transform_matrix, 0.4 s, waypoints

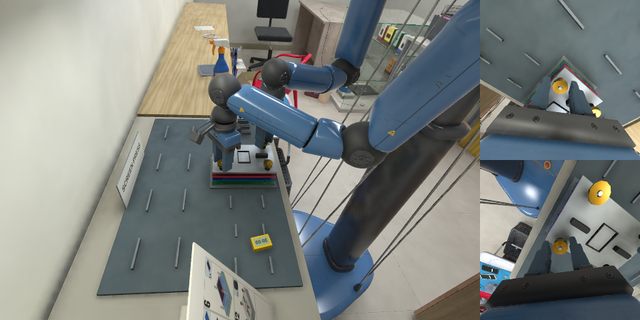R 324 -68 104, 0 0 -100, 74 68 0, 37. L 458 32 103, 1 0 -100, 53 -85 0, 37. Base. Camera 470 555 593, -9 -73 -68, -100 6 6
right matrix: -0.675 0.738 0.001 0.324 0.738 0.675 0.004 -0.068 0.003 0.003 -1.000 0.104; gripper: 0.037
left matrix: 0.849 0.529 0.005 0.458 0.529 -0.849 0.000 0.032 0.004 0.003 -1.000 0.103; gripper: 0.037
base: 0.000 0.000 0.000

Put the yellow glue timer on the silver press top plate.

right matrix: -0.699 0.715 0.005 0.325 0.715 0.699 -0.001 -0.077 -0.004 0.002 -1.000 0.135
left matrix: 0.833 0.553 0.002 0.454 0.553 -0.833 -0.002 0.042 0.001 0.003 -1.000 0.137
